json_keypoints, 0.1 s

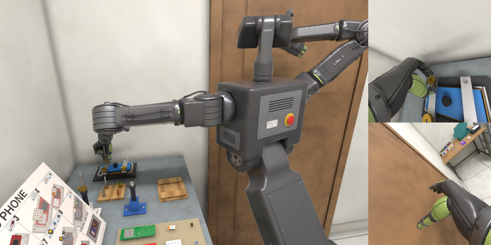R 216 -382 586, 82 -55 -14, -57 -80 -20, 96, tips 15 -12 123, 21 106 124, 4 106 125, -13 107 122, -28 104 102. L 539 489 61, 0 1 -100, -99 -17 0, 31, tips 16 -24 124, 23 -70 125, 7 -70 125, -10 -41 62, -22 -40 56. Base. Camera -529 609 578, 84 -45 -32, -48 -88 -2
{"right": {"points": [117.7, -316.0, 603.0, 249.3, -336.2, 597.4, 183.0, -428.5, 573.9], "thumb": [14.9, -12.0, 123.1], "index": [21.1, 105.7, 124.2], "middle": [3.9, 106.3, 125.3], "ring": [-12.5, 106.7, 121.6], "little": [-28.1, 104.4, 102.2]}, "left": {"points": [539.4, 488.1, 180.6, 513.8, 485.2, 60.7, 564.1, 493.7, 60.6], "thumb": [15.7, -23.9, 124.0], "index": [23.5, -69.9, 125.3], "middle": [6.5, -69.9, 125.0], "ring": [-9.9, -40.9, 61.7], "little": [-21.7, -39.5, 55.8]}, "base": [0.0, 0.0, 0.000]}

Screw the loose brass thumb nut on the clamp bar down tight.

{"right": {"points": [117.6, -316.1, 602.8, 249.3, -336.2, 597.4, 183.1, -428.5, 573.8]}, "left": {"points": [540.0, 488.4, 180.5, 518.3, 479.2, 60.5, 559.8, 499.5, 60.4], "thumb": [15.2, -28.4, 123.5], "index": [23.5, -67.4, 124.8], "middle": [6.5, -67.9, 124.5], "ring": [-10.0, -40.5, 64.9], "little": [-21.1, -39.7, 58.2]}}
